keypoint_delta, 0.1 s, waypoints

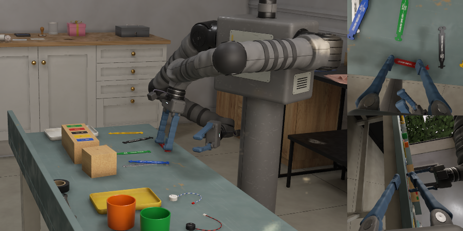R 109 596 1939, -45 0 -89, 0 -100 0, 30. L -13 579 1878, -20 98 -7, -37 0 93, 66. Camera 598, 1 25 97, 100 -3 0

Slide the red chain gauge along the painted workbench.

R500500500499498501499498501 L517503496490502483539502502
